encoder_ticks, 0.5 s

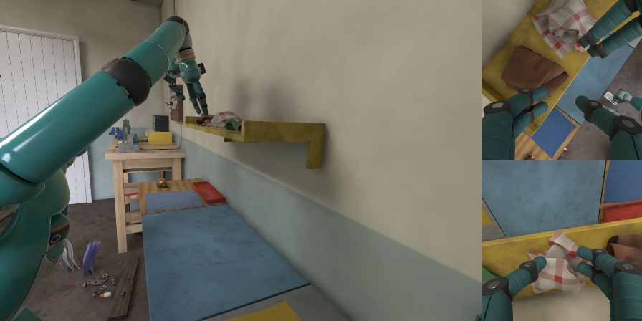R joints 161 27 -68 42 95 -111 -32, 549 37 447, 36 5 -93, 8 99 8, 40, tips 0 -29 146, 12 28 147, -12 28 147. L joints 157 61 -64 59 -72 115 -103, 530 179 494, 30 -27 -91, -83 -54 -12, 36, tips 0 27 145, 12 -26 147, -12 -26 147. Torso joints 339. Base. Camera 335 -725 427, 42 89 -18, 91 -42 4
3875,2359,1270,2527,3130,782,1683,40,0,-29,146,12,28,147,-12,28,147,3837,2747,1318,2717,1228,3358,873,36,0,27,145,12,-26,147,-12,-26,147,339,0,0,2048

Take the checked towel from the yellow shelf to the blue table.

3867,2358,1272,2526,3130,788,1678,41,0,-30,145,12,28,147,-12,29,147,3841,2742,1310,2706,1225,3355,868,36,0,27,145,12,-26,147,-12,-26,147,339,0,0,2048
